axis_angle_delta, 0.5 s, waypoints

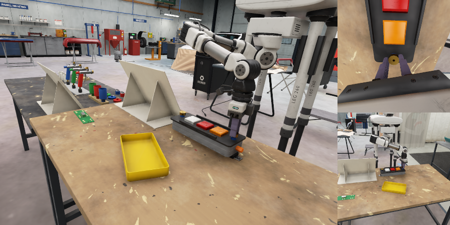R 600 129 98, 0 0 -100, -96 -28 0, 28. Base. Camera 1220 461 407, -62 -70 -36, -76 65 6

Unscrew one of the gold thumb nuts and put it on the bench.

position: 0.0 0.0 0.0; rotation: 0.00 0.00 1.00 28.3; gripper: 2.1
base: 0.0 0.1 0.0
